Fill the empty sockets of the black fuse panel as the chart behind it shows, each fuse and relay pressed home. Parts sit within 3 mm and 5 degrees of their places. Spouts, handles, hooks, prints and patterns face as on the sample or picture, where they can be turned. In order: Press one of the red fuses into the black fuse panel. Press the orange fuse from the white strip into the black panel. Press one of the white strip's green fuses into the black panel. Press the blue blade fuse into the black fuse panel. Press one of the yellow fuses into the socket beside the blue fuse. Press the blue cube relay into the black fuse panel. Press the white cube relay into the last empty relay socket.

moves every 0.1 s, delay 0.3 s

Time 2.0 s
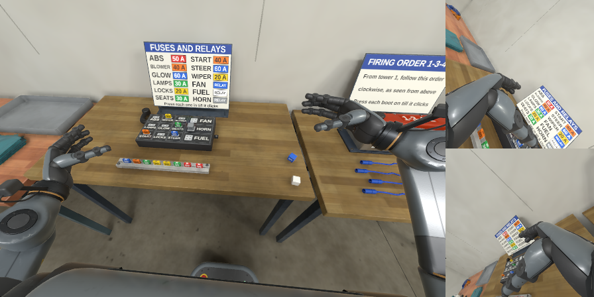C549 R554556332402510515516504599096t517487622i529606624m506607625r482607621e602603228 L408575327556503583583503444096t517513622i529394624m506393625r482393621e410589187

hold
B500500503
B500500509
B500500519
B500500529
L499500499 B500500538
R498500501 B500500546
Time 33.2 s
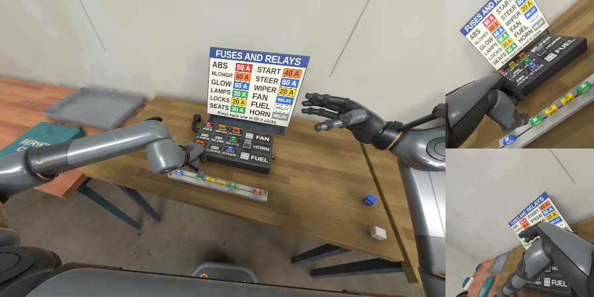C549 R554556332402510515516504599096t517487622i529606623m506607625r482607621e602603228 L475619335502600506471506404027t517475623i526431625m506432625r487460566e382562280

hold
hold
L504511500t500498500i500504500m500503500
L508521500t500496500i499506500m500505500
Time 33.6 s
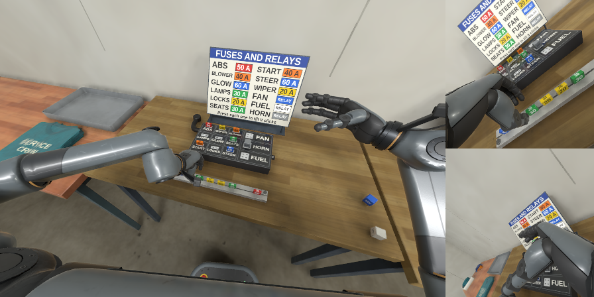C549 R554556332402510515516504599096t517487622i529606623m506607625r482607621e602603228 L473623332502600505471506404027t517475623i526431625m506432625r487460566e381562277

L507520500t500496500m500505500
L503513500t500496500i499506500m500505500
L501507499t500497500i499506500m500505500
Lt500497500i499506500m500505500
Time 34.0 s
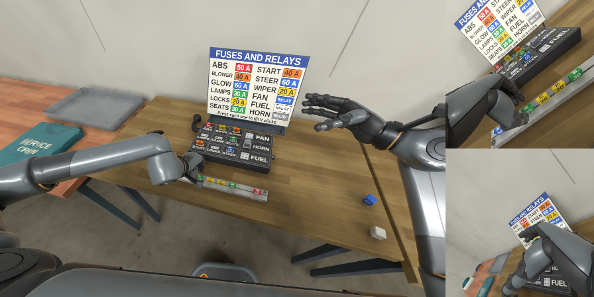C549 R554556332402510515516504599096t517487622i529606623m506607625r482607621e602603228 L475628333502600505471505404023t517473623i525434625m506434625r487460566e382566279

Lt500497501i499507500m500505500
Lt500496501i499507500m500505500
Lt500495500m500505500
Lt500498499i500502499m500505500
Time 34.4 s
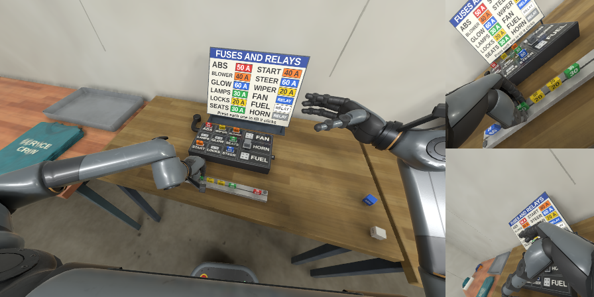C549 R554556332402510515516504599096t517487622i529606623m506607625r482607621e602603228 L476632332502600505471505404013t517470623i525440625m506440625r487460566e383568279

Lt501483494i499511495m500506496r500500499
Lt504468486i499518492m500513492r500500497
L500499500t506458477i498524488m500517488
L500493500t506459478r500500497
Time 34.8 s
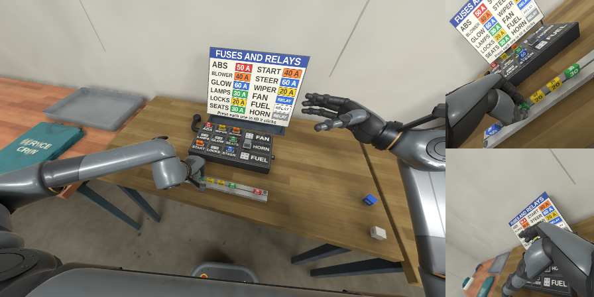C549 R554556332402510515516504599096t517487622i529606623m506607625r482607621e602603228 L476631333502600505471505404006t517468624i524445626m506445625r487460566e383568279

L500486500r500500497
L500477500t507461479r500500497
L500469502m500518489r500500497
L500462508
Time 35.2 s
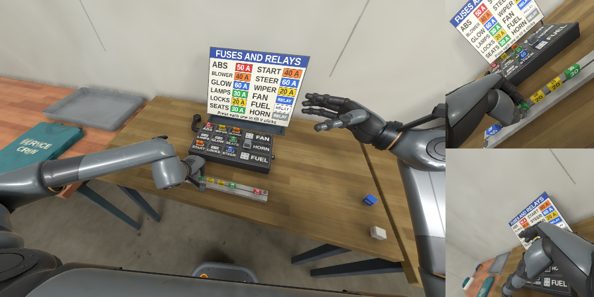C549 R554556332402510515516504599096t517487622i529606623m506607625r482607621e602603228 L476630333502600505471505404002t516465623i524446625m506446624r487460563e383568279

L501460516r500499497
L501472531500499500500
L500488544501499499500
L500497550r500499499e512511514
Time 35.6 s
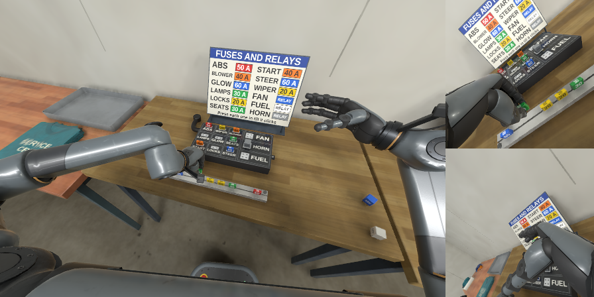C549 R554556332402510515516504599096t517487622i529606623m506607625r482607621e602603228 L476620333502600505471506404002t516465623i524446625m506446624r487460560e382561280

L500500552501500499500
L500501551502499498500
L500501551
L500501551502499499500
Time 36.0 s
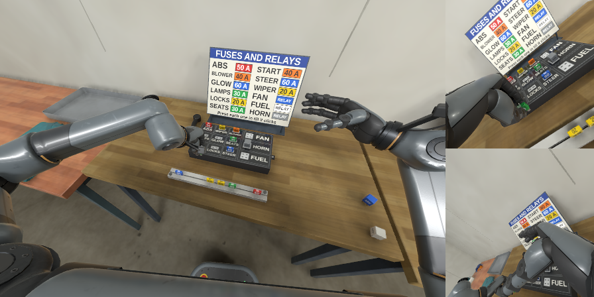C549 R554556332402510515516504599096t517487622i529606623m506607625r482607621e602603228 L476610348502600506472506404002t516465623i524446625m506446624r487459558e386561286

L501503550502500499500
L501510541502500499500
L500516529
L499518515
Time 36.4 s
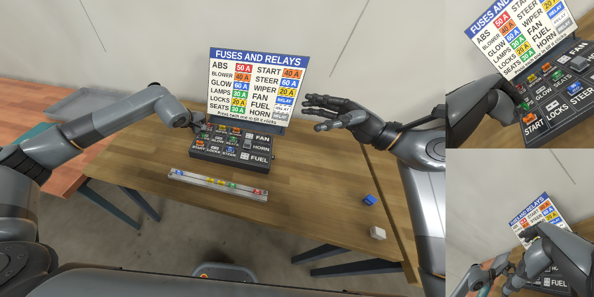C549 R554557332402510515516504599096t517487622i529606623m506607625r482607621e602603228 L477610373505600507473508404002t516465623i524446625m506446624r487458557e394565294

L499515504
L500511499
L500507499
hold
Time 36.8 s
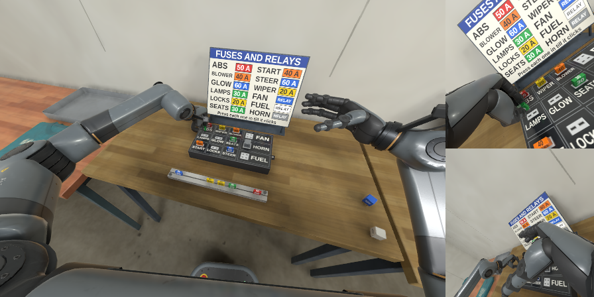C549 R554557332402510515516504599096t517487622i529606623m506607625r482607621e602603227 L477615386506600508473509404002t516465623i524446625m506446624r487458557e400568299

Lt508461479i498524488r500499499
hold
hold
L502500500499500500500
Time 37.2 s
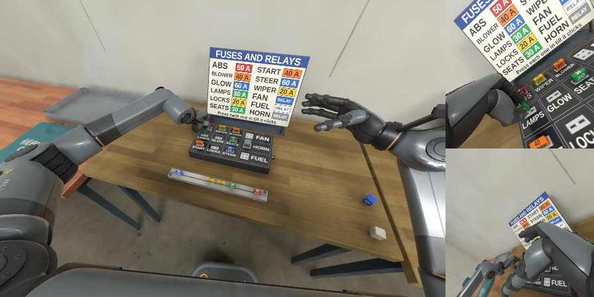C549 R554557332402510515516504599096t517487622i529606623m506607625r482607621e602603228 L477619386506599508473510404002t516465623i524446625m506446624r487458557e401569299

L504500500498500500500
L503501500
L501502500
L500503499
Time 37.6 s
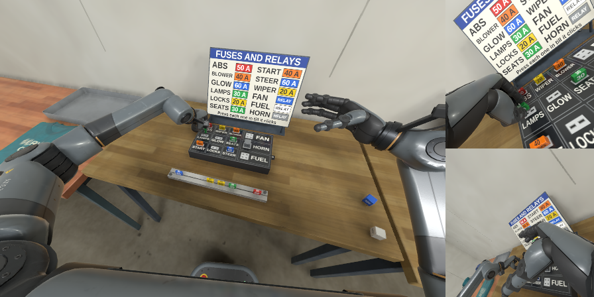C549 R554557332402510515516504599096t517487622i529606623m506607625r482607621e602603228 L477619386506599508473510404002t516465623i524446625m506446624r486457556e401569299

L500503499
L500504500
L500504500
L500504500
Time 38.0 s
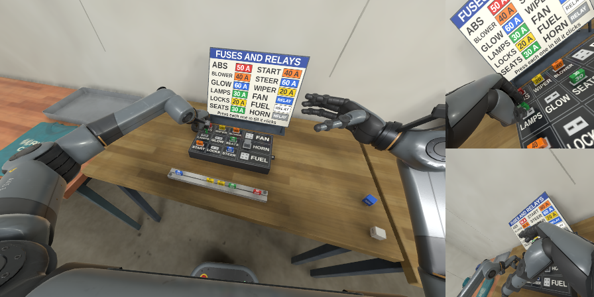C549 R554557332402510515516504599096t517487622i529606623m506607625r482607621e602603228 L478620386506600507473508404002t516465623i524446625m506446624r486457556e402569300

L500504500
L500504500
hold
hold
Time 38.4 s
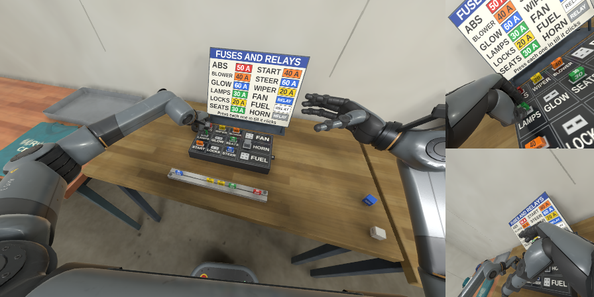C549 R554557332402510515516504599096t517487622i529606623m506607625r482607621e602603228 L478621386506600507473508404002t516465623i524446625m506446624r486457556e402570300

L500507500
L500511500
L500514499
L500515500
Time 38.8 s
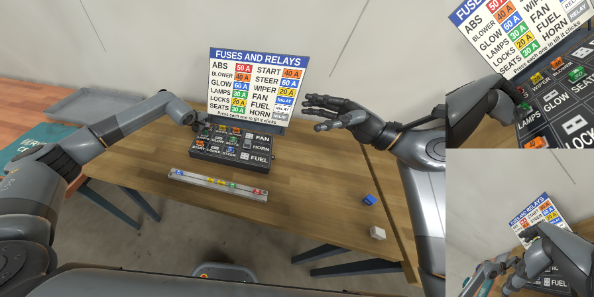C549 R554557332402510515516504599096t517487622i529606623m506607625r482607621e602603228 L478621387506600507473508404002t516465623i524446625m506446624r486457556e402570300

L500518500
L500520500t506461479
L499520500
L500517500
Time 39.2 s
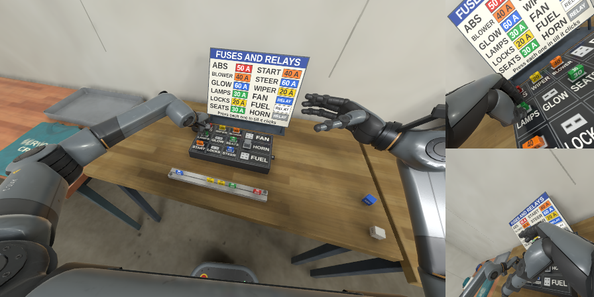C549 R554556332402510515516504599096t517487622i529606623m506607625r482607621e602603229 L479623387506600508473509404002t516465623i524446625m506446624r486457556e403571300

L500513500
L500509500
L500504500e500503499
L500500500e500503499
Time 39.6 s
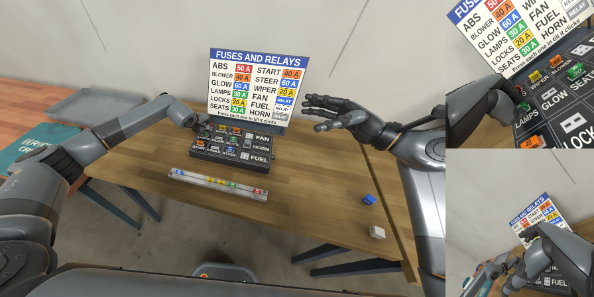C549 R554556332402510515516504599096t517487622i529606623m506607625r482607621e602603229 L479624388506599508473509404002t516464623i524446625m506446624r486457556e403571301

L500499500
L500499500
hold
hold
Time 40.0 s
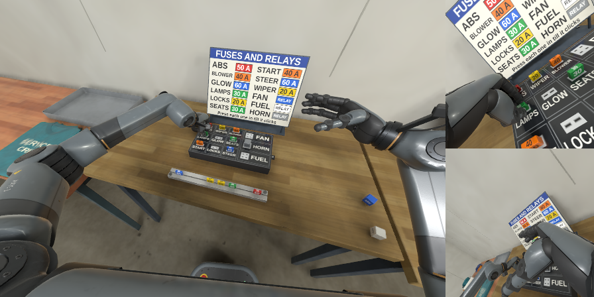C549 R554556332402510515516504599096t517487622i529606623m506607625r482607621e602603228 L478623386506600507473508404002t516465623i524446625m506446624r486457556e403571299

hold
hold
L500498500
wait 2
L500500500t503479492i499512495m500509495
Lt500499500i500501500m500501500
L500501500t500501500i500499500m500499500
L500500500t500501500i500499500m500499500
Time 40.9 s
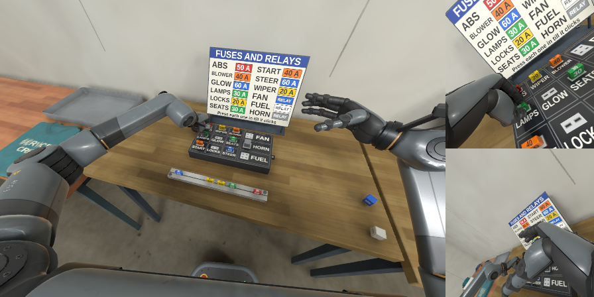C549 R554556332402510515516504599096t517487622i529606623m506607625r482607621e602603228 L478623386506600507473508404002t516465623i524446625m506446624r486457556e402571299

L500492499t500501499i500498499m500498499
L500483499500499500500t500502499i500497499m500497499
L498477495500490500500t500507500i501486500m500491500r500501504
L496479489500481500500t501509501i501487500m500489501r500503506
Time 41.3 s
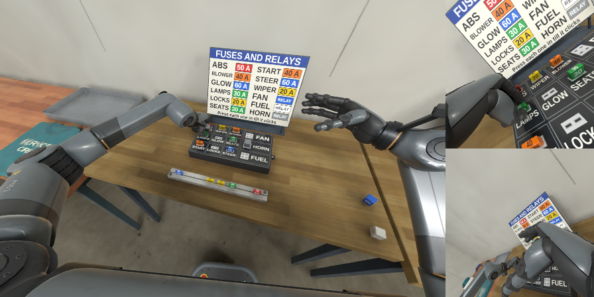C549 R554556332402510515516504599096t517487622i529606623m506607625r482607621e602603228 L478623386506600507473508404007t516468624i524444626m506444624r486457556e402571299

L495487485500474500500t501506501i501491500r500503507
L494496483500469500500t501502500r500501505
L494501483500468500500r500500504
L493501483500468501500i500501500r500500503
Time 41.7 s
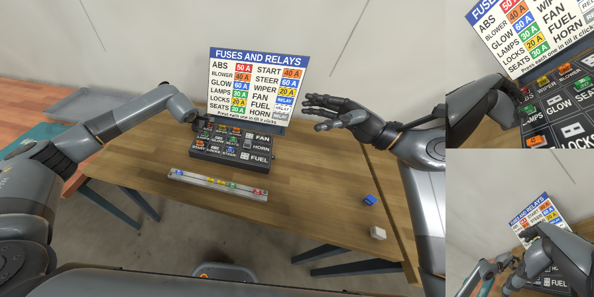C549 R554556332402510515516504599096t517487622i529606623m506607625r482607621e602603228 L477614383505600508492508401025t516475624i525432625m506434624r487459561e401568300

L494502482500468501500r500500502
L494502482500467501500e516491514
L493502482500467500500e517481517
L492501483499467500500e517479516
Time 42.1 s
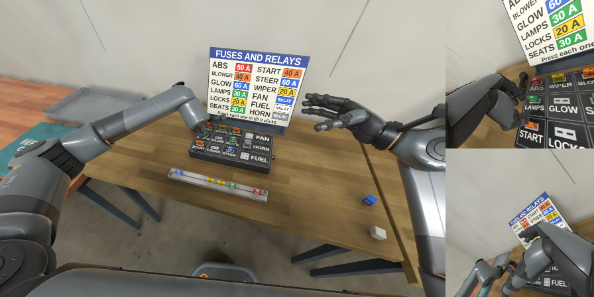C549 R554556332402510515516504599096t517487622i529606623m506607625r482607621e602603228 L474614376501600509539508408027t517475623i526431625m506432625r487460566e404569301

L493502482499468500500e518480515
L493502482499468501500e518484513
L492502482499467500500e517486511
L493502482499467500500e516483510
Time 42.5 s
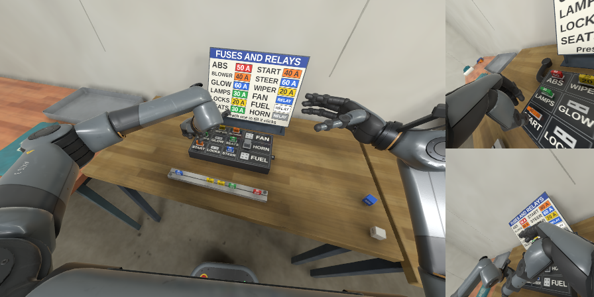C549 R554557332402510515516504599096t517487622i529606623m506607625r482607621e602603228 L471615368497600508578507437026t517475623i525432625m506432625r487460566e410563307

L492502483499467500500e514478509
L492501483499467500500e514478508
L492501482499467499500e509481505
L492501482499467499500e506488503
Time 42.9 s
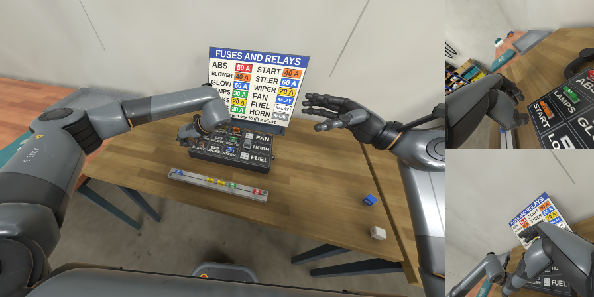C549 R554556332402510515516504599096t517487622i529606623m506607625r482607621e602603228 L468616360494600505598507481026t517475623i525432625m506432625r487460566e417556312

L492502482499467499500e502494501
L492502482499468499500e497494499
L491502482499468499500e495491499
L492502482499467498500e491489498
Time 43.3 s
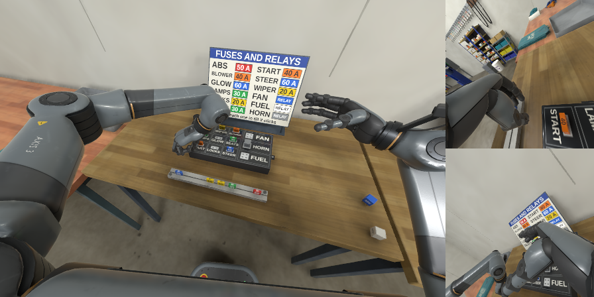C549 R554557332402510515516504599096t517487622i529606623m506607625r482607621e602603228 L464616352493600502595506530026t517475623i525432625m506432625r487460566e421548314

Re502500501 L492502482499467498500e489487496
L492503482499468499500e486491494
L493505483499470499500e482500492
L493509484499473499500
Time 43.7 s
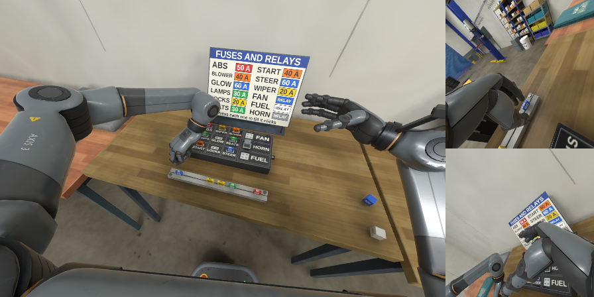C549 R554557332402510515516504599096t517487622i529606623m506607625r482607621e602603228 L462617345495600498575505566026t517475623i525432625m506432625r487460566e419545314

L495513489500481499500
L497514494500490499500
L499509498
L501503499500499500500
